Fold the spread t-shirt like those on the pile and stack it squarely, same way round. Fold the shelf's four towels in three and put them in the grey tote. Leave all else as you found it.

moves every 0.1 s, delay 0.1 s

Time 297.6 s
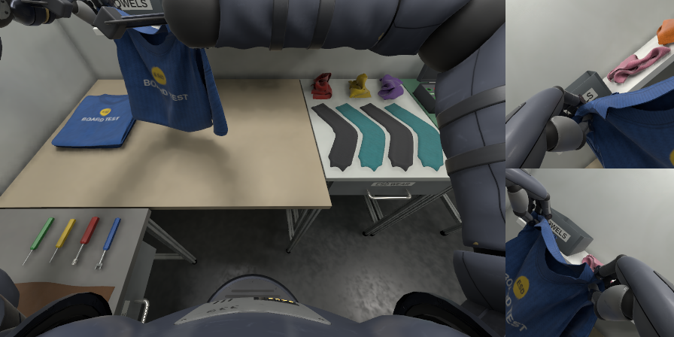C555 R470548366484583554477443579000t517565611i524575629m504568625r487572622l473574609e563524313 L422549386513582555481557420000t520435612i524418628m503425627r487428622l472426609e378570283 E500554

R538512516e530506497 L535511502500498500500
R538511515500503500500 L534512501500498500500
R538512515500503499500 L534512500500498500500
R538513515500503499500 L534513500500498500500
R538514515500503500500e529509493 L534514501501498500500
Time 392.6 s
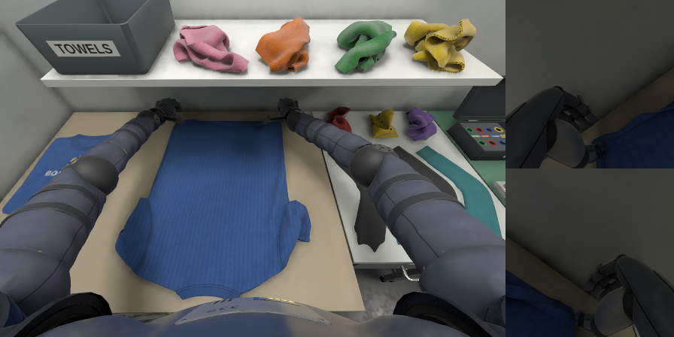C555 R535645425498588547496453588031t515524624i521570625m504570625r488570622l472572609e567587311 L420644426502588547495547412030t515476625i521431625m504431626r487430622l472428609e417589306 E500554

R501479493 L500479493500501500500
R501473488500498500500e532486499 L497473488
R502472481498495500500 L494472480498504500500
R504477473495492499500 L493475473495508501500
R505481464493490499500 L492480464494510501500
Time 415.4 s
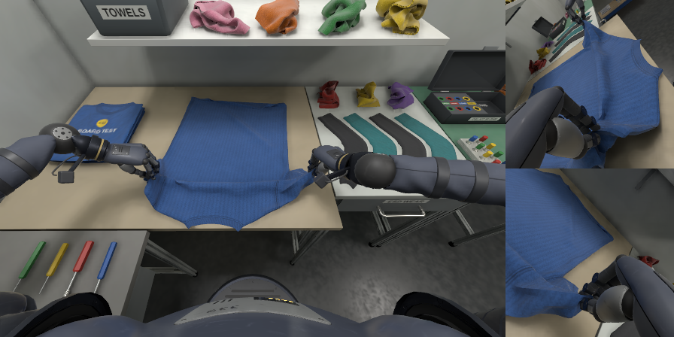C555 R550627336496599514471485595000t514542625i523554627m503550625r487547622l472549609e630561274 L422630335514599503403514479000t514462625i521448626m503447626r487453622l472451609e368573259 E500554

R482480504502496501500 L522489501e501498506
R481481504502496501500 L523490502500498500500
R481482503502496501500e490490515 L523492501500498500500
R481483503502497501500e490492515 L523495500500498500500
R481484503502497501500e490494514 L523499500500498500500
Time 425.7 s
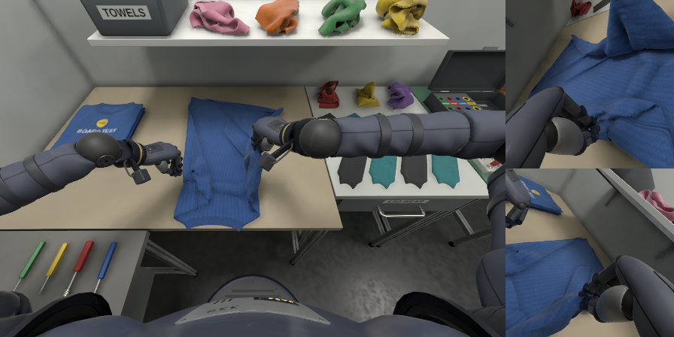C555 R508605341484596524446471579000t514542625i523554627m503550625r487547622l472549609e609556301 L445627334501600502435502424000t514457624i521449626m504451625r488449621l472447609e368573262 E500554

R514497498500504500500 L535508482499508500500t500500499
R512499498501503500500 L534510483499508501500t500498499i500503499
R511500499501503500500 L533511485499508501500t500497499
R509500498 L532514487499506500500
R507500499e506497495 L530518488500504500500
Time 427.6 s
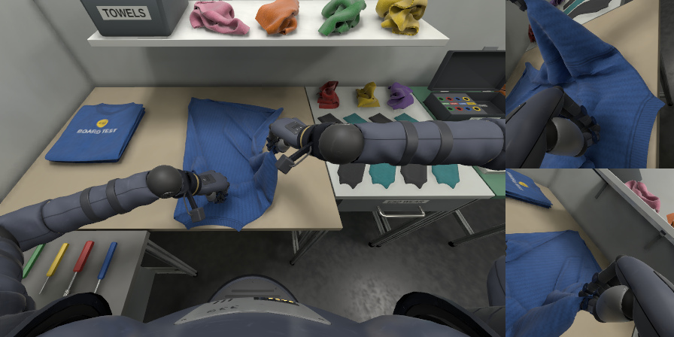C555 R517605340485596525451471582000t514542625i523554627m503550625r487547622l472549609e616556294 L476643320500600500421500438000t515459624i521449626m505450625r488449621l472447609e383593275 E500554

L500504500
L500511500
L500514499
L500513499
L500508500
Lt502483493i499512495m500507497r500504500l500504500
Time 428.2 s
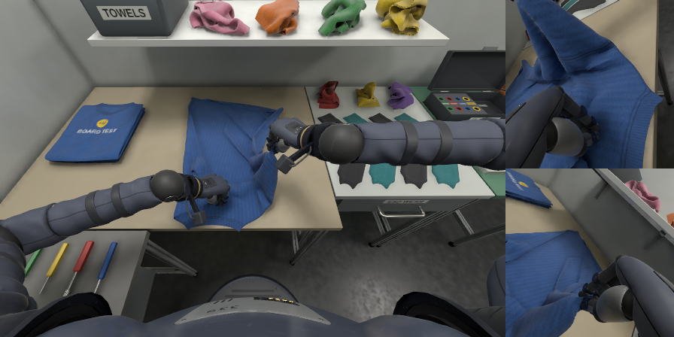C555 R517605340485596525451471582000t514542625i523554627m503550625r487547622l472549609e616556294 L476648320500600500421500438000t515459624i521449626m505450625r488449621l472447609e384595274 E500554

R500500499 L499503498t504471486i498518492m500510496
R500500499 L499503496t505467482i497521490m501511495
R500500497 L499503493
R500500495 L498502489t506471484
R500499494 L498502485
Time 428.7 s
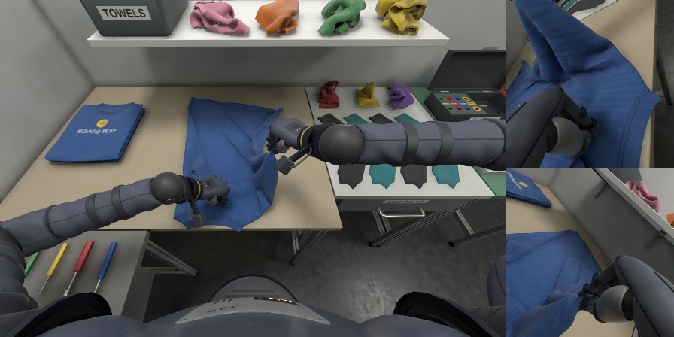C555 R517605339485596525451471582000t514542625i523554627m503550625r487547622l472549609e616556294 L476648319500600500421500438000t513454622i522451625m502454624r487453621l472451609e383595273 E500554

R500499494 L499502483
R500500494 L499502483t506471484i497520490
R500500494 L499502485
R500500496 L499502487
R500500497 L499502490
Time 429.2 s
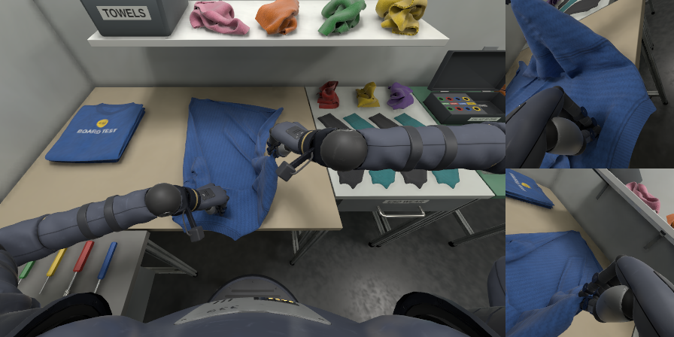C555 R517605336485596525451471582000t514542625i523554627m503550625r487547622l472549609e617556294 L476648312500600500421500438000t513453622i521451625m502454625r487453621l472451609e381595269 E500554

hold
hold
L499502498
hold
hold
R504501499499501500500
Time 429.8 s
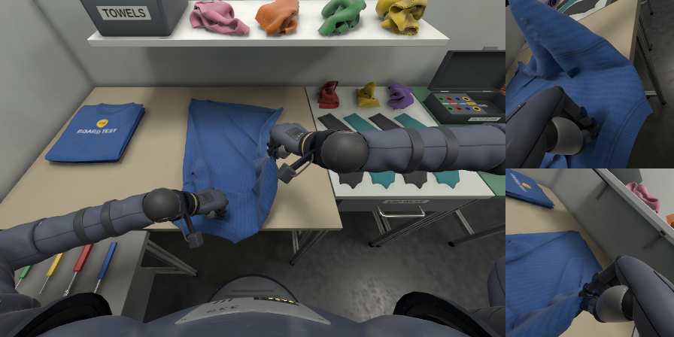C555 R517605335485596525451471582000t514542625i523554627m503550625r487547622l472549609e617557294 L476648309500600500421500438000t513453622i521451625m502454625r487453621l472451609e380595268 E500554

R510504499
R518508498499502500500
R524511496499504499500
R529514496498505499500
R531516496497505499500e519501475
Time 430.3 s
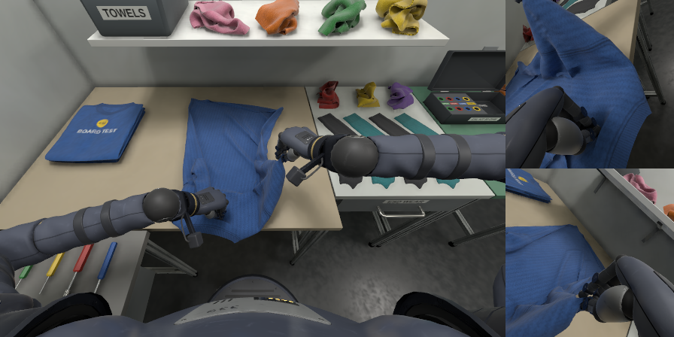C555 R524608334486596524454472584000t514542625i523554627m503550625r487547622l472549609e622558288 L476648309500600500421500438000t513453622i521451625m502454625r487453621l472451609e380595268 E500554

R531519496497505498500e517501476
R530519497497505498500e516503476
R529521497497505498500e513503478
R529523497497506499500
R528525497497506499500
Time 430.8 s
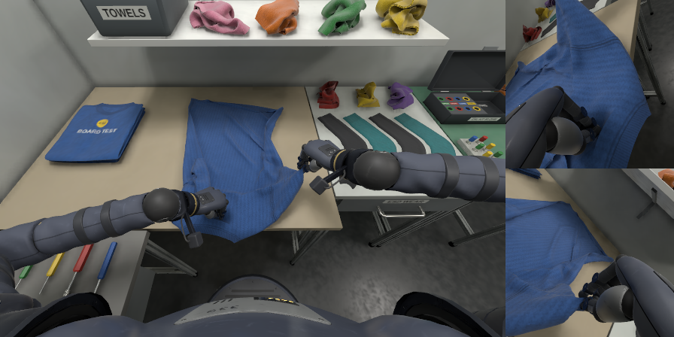C555 R541618332491598520461478590000t514542625i523554627m503550625r487547622l472549609e630559275 L476648309500600500421500438000t513453622i521451625m502454625r487453621l472451609e380595268 E500554

R526525497497506498500
R523524498497505498500
R520522499497504499500
R515517499498503499500
R509511499499502499500
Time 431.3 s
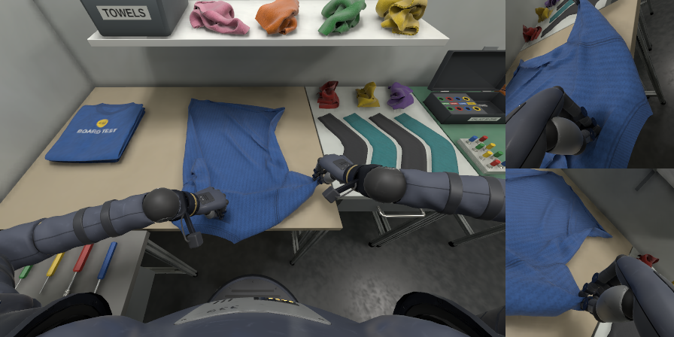C555 R555631330495599515470484594000t514542625i523554627m503550625r487547622l472549609e634562266 L476648309500600500421500438000t513453622i521451625m502454625r487453621l472451609e380595268 E500554

R504506499
R501502500499501500500
hold
hold
hold
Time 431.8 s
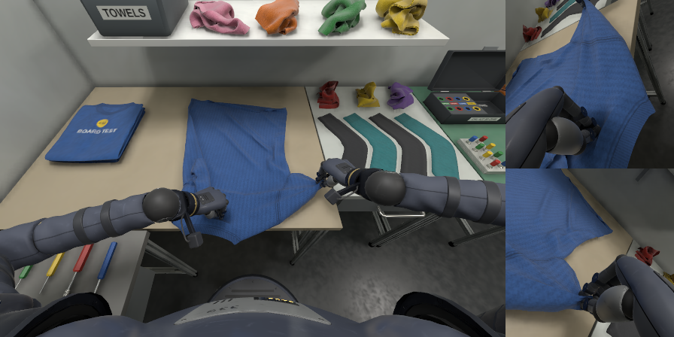C555 R557634330496599514472486595000t514542625i523554627m503550625r487547622l472549609e634563265 L476648309500600500421500438000t513453622i521451625m502454625r487453621l472451609e380595268 E500554

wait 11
R498496500501499500500 L499500499
R494492500 L499497500
R490487499501498500500 L499491501
R486483499501497501500 L499486502
R482480499502497501500e496494510 L499483503e496490507
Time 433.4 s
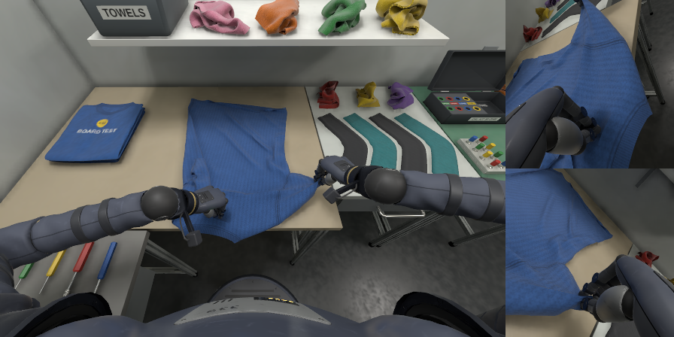C555 R554630330495599515470484594000t514542625i523554627m503550625r487547622l472549609e634562266 L475645309500600500421500438000t513453622i521451625m502453625r487453621l472451609e380594268 E500554

R480478500502497501500 L497481504500499499500
R478477500502496501500 L491478506501497499500
R477477500502496501500 L485477508501496499500t502502501i500500499m502497500r500496500l500497500
R476477500503496501500 L479477510500497499500t502504501i500499500m501496500l500496500
R477478501503496501500 L474478512500497499500t501503500i501500500
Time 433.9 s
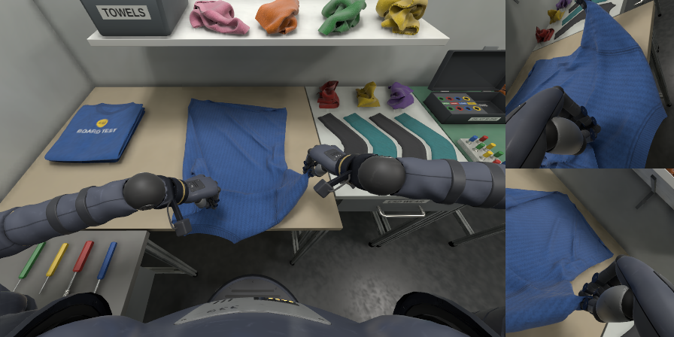C555 R542618330492598519464480591000t514542625i523554627m503550625r487547622l472549609e631559273 L471634312501600501424501435000t514454623i522449626m503452625r488451621l472450609e377587269 E500554

R478480501502496501500 L472482513501496499500t501495497i500506498m500501499
R479483501502496501500 L472485514501496499500t500500499i500503499m500500501
R480487501502497501500e489496517 L474490514500495500500
R482491501502497501500e489494516 L475493515500495500500
R484493502501497501500e489496514 L475495516501494500500m500499500
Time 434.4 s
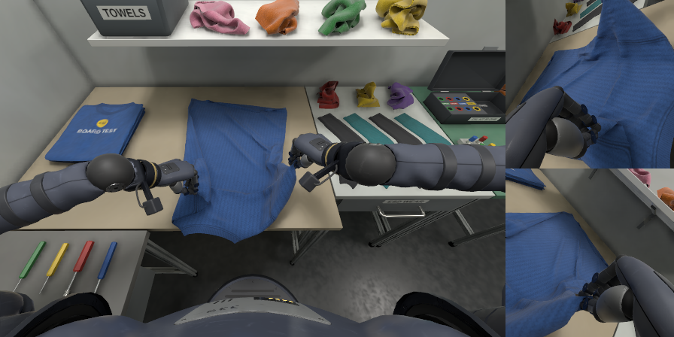C555 R531609331489597522458475587000t514542625i523554627m503550625r487547622l472549609e626558282 L456626320502600502429503430000t514456622i522448626m504451625r487449621l472447609e369575262 E500554

R485493502501497501500 L475496517501493500500
R486493501501497501500 L475496517500494500500
R486493500501496501500 L474496518500494500500
R486494501501496500500 L474497519501493500500
R486495501501497500500 L474498520501493500500
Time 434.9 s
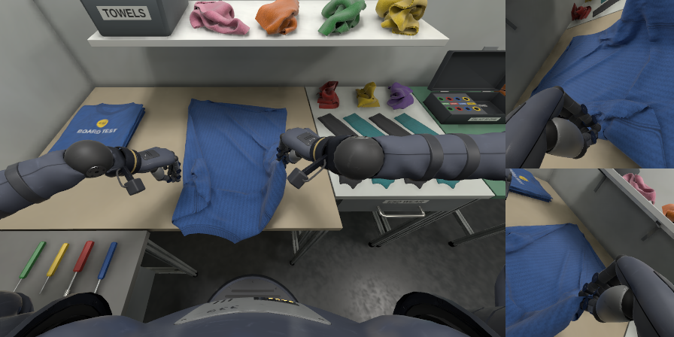C555 R523606332487596523454473585000t514542625i523554627m503550625r487547622l472549609e621556289 L444624329502600503437503423000t514456622i522448626m504450625r487449621l472447609e366569257 E500554

R486495501501497501500 L475498521500494499500
R486496501501497501500 L476498521500494500500
R485497502501497501500 L477498521501493500500
R484498501501497501500 L478499522501493500500
R482500501500496500500e486498513 L478500523500493500500
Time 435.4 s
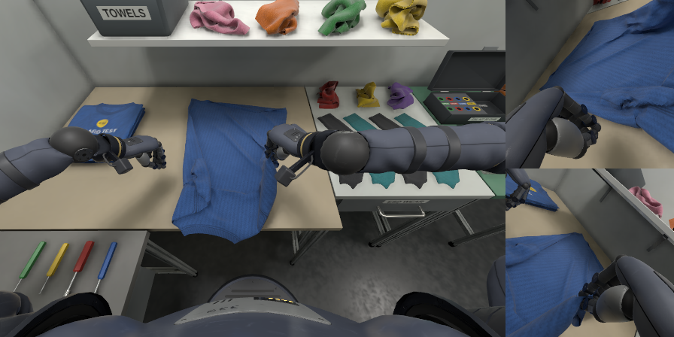C555 R514603333484596524449471581000t514542625i523554627m503550625r487547622l472549609e616556294 L429623341503600504448505415000t514456622i522448626m503450625r487449621l472447609e366567256 E500554

R480503502499496499500e484497515 L479500524500493500500
R477507503499495499500e481500516 L480501526501492500500
R475513503498495499500 L479502527501492500500m500501500
R474518503498495498500 L480503527500492501500i500501500
R473520503498495498500 L482503528500491501500
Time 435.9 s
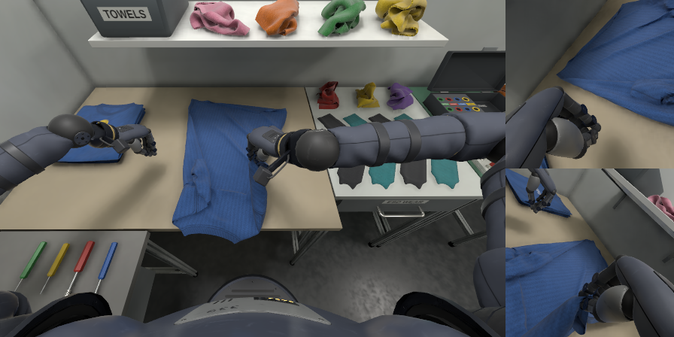C555 R502608334484597521442474577000t514542625i523554627m503550625r487547622l472549609e607557303 L418624355502600505461505408000t514456622i522448626m503451625r487449621l472447609e368570261 E500554

R473522503498495499500 L486504527500491500500
R474522503498495499500 L489504526500492500500i500502499
R476522503499495499500e475507512 L494503523501493500500
R477521503499495499500e477507510 L498503521501494500500e508507516
R478521502499496499500 L500503520500495501500
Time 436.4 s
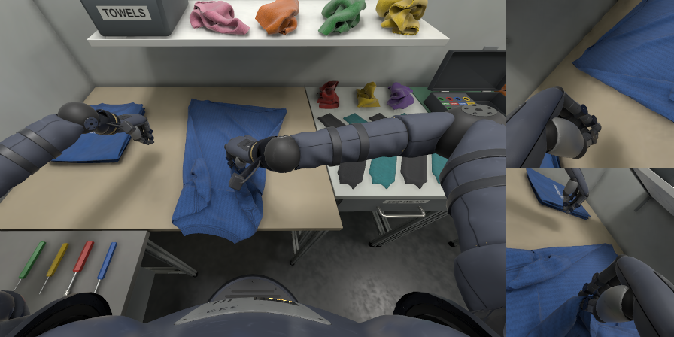C555 R488619336485598516434478572000t514542625i523554627m503550625r487547622l472549609e593562310 L412625369502600505475505403000t514456622i523448626m503451625r487449621l472447609e372575269 E500554

R479521502499496499500 L501502519500495501500
R480523501498496498500 L501504518500496500500
R480523502498496498500 L501503517501496500500
R480524502499496499500 L501503516501496500500
R482524502499496499500 L501503515500496500500
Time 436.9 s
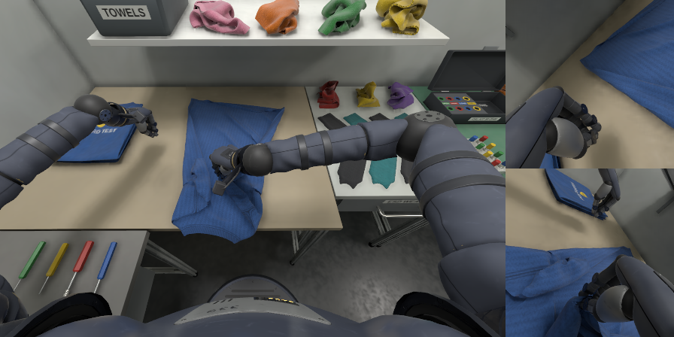C555 R477631337487599512428483567000t514542625i523554627m503550625r487547622l472549609e581568314 L413627379501600505483505402000t514456622i523448626m503451625r487449621l472447609e377578278 E500554

R484523501499496499500e481510502 L502503513500496501500
R486520501499497499500e483507502 L503503511500497501500t499499500
R490515501500497500500e488506501 L502502507500498500500
R494510501500498500500 L501501504500498500500i499502500
R497505500 L500500502
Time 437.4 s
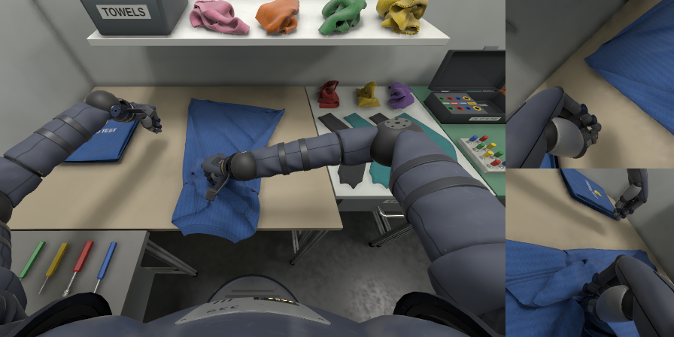C555 R470642338488599509423485563000t514542625i523554627m503550625r487547622l472549609e572573315 L414629385501600504488504401000t514456622i523448626m503451625r487449621l472447609e382580283 E500554

hold
Li499503499
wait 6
R500499500t505533483i496479491m502492495r500502500l500502500
R500498500t503515493i498495497m501503498r500508500l498507501
R500497500t501490499i499510499m501514500r499518501l498519501
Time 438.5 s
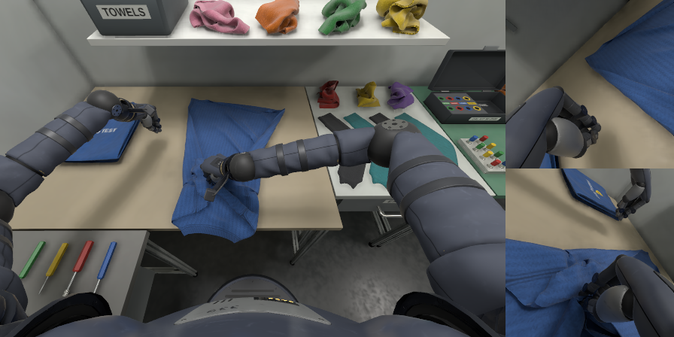C555 R469643338488599509423485562000t514542625i523554627m503551626r487548622l473549609e571574315 L414629385500600505489505401000t514456623i522448626m503451625r487449621l472447609e382580284 E500554

R501496500t501479500i499516499m501519501r500521501l499521500
Rt501476501i498517499m501515500r501514500l501515500
R500499500i498513499m500512500r501509499l501507499
Rt500494500i499504499m500504499l501505499
Rt500500499i500499500r500503500
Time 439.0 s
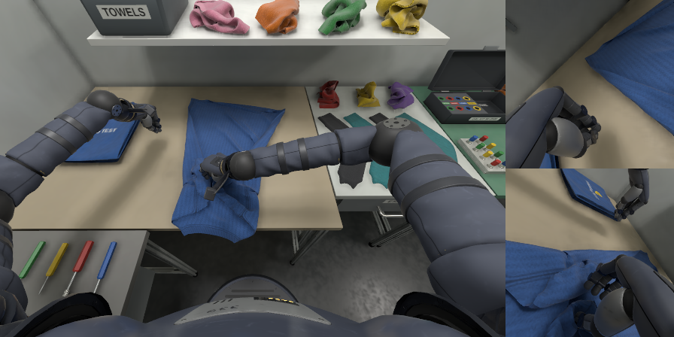C555 R469641338488599509423485562036t515521624i521573625m504572625r488570622l472571610e571573315 L414629385500600505489505401000t514456623i522448626m503451625r487449621l472447609e382580284 E500554

Rt500502500m500499500 Lt499500500
hold
R500498500t500499500i500501500m500501500r500501500 L501500500t499501500i501500500m500498500r500499500l500498500
R501492500500501499500t500499500i500501500m500501500 L502500501500502500500t499510501i501490502m500492501r500491501l500493501
R502484500499502499500 L503500503500503500500t499520501i501484502m500482501r500486501l500483501
R503476501499502499500r500501500 L504500505501505500500t499523501i500480500m500481500r500483500l500481500
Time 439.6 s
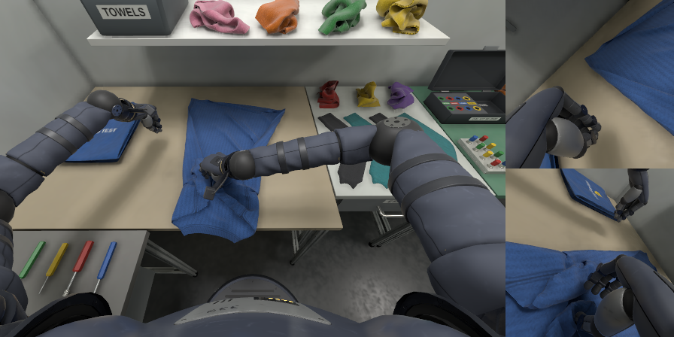C555 R469641338489599509423485563035t515522624i521572625m504572625r488572622l472574609e571572316 L414629385500600504489504401000t514457623i523448626m503450625r487449621l472446609e383580284 E500554

R505475503499503499500 L506500505501506500500t500516500i499485499m501486499r500489499l501486499
R507481503499505499500 L506499506500506500500m501492499r500491499
R510490505498506498500 L506499506499505500500t501502500i499497499l500497499
R512496506498507498500e506493500 L507500506499504500500i499500499l500498500
R513498508499507499500e506493500 L507500506499504500500i499501499l500499500
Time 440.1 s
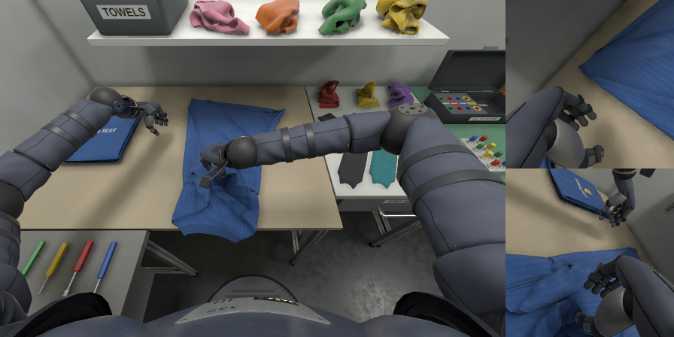C555 R473630339492599508428489569036t515521624i521572625m504572625r488573622l472574609e573566317 L417629389501600505478505402037t513480624i522426626m504429625r487429621l473426609e385581287 E500554

R515498509499507499500e508495499 L506500506500504500500
R517499511498508499500 L506500506500503500500t501499501
R519499512498508499500 L506500505500503500500
R521500514499507499500 L506500505499504500500
R524499516499507499500 L506500505499504501500
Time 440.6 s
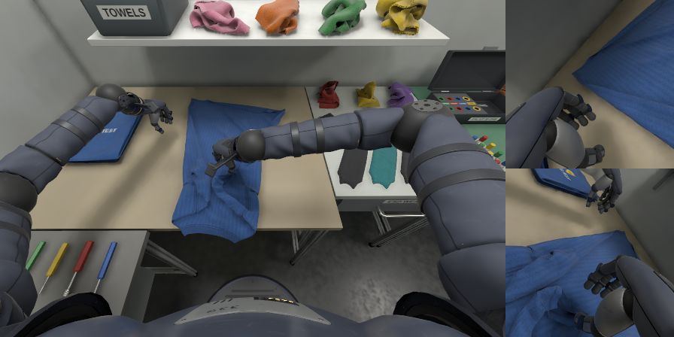C555 R481630344494600506439492578036t515521624i521572625m504572625r488573622l472574609e578564316 L420629392501600504472504404037t514479624i521427625m504428625r487428621l472425609e389581291 E500554

R526499517499508499500 L506500505499503501500
R527499518499508499500 L506501505500503500500
R529499519498508499500e517493495 L505500505500503500500
R531499521498507499500e516492495 L505500505499503500500
R533500523499507499500e517494494 L506501505499504500500
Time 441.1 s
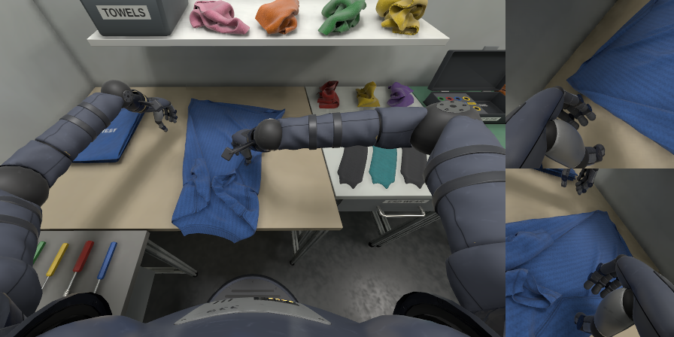C555 R494629353497600504449495586036t515521624i521572625m504572625r488573622l472574609e586562313 L423629394501600502466502406036t514479625i521427625m504428625r487428621l472425609e392581295 E500554

R535500524499508499500e517497493 L505501504499504500500
R536499525499508499500e516496493 L505500504500503500500
R538499526499508499500e515496493 L505500504500503501500
R539500526499507499500e513495494 L504501503500503501500
R537500526499506499500 L504501503499503500500
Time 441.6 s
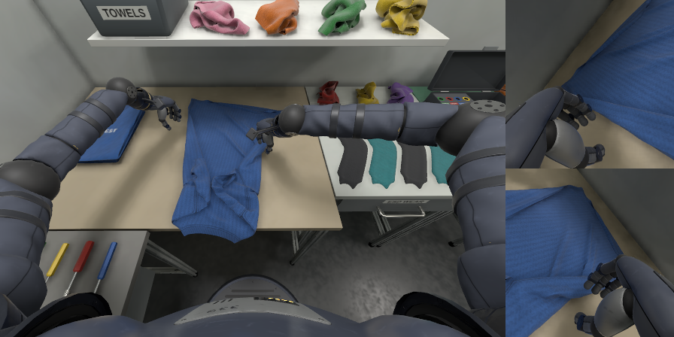C555 R515629367499600502463498593036t515521624i521572625m504572625r488573622l472574609e595560309 L426630397500600501459501409036t514479625i521427625m504428625r487428621l472425609e396581298 E500554

R531500522499505499500 L503501502499503500500
R522500515499504500500 L502500502
R513500509500503500500
hold
R501499500
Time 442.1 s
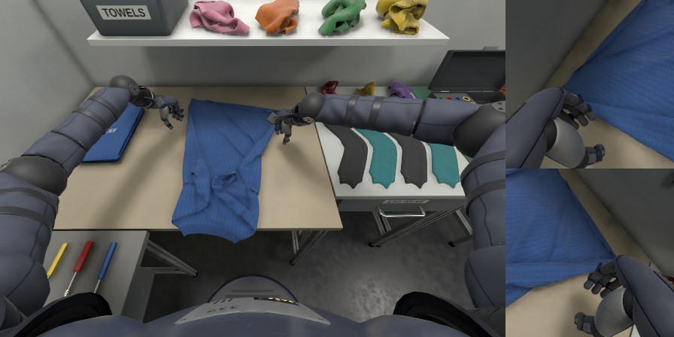C555 R530629376500600500472500596036t515521624i521572625m504572625r488573622l472574609e600559307 L428630398500600500456500410036t514479625i521427625m504428625r487428621l472425609e398581300 E500554

hold
R500500500
B503500500
B512500500
B525500500
B539500500
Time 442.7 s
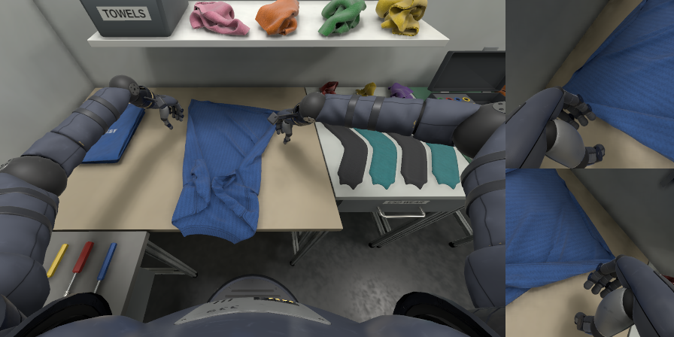C555 R530629377500600500472500596036t515521624i521572625m504572625r488573622l472574609e600559309 L428630398500600500456500410036t514479625i521427625m504428625r487428621l472425609e398581301 E500554

B549500500
B556500501
B558500501
B557500501
B552500500
